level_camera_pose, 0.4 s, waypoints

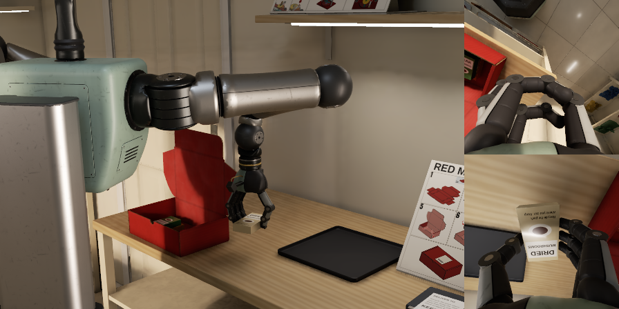R 35 575 1597, 0 100 0, -84 0 54, 52, tips 0 -36 145, 23 33 146, 0 34 146, -23 34 146. L -442 533 1852, -1 100 0, -94 -1 35, 27, tips 0 -1 135, 23 20 91, 0 -46 146, -23 24 93. Base. Camera 685, -1 24 97, 100 3 0
R509644649500600500416500554052t500500500i500500500m500500500r500500500 L389633713499600500406499535027t500500500i500500500m500500500r500500500 B500500500

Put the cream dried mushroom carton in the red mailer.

R489642648499600499433500574037t500509498i500495499m500495499r500495499 Lm500500501
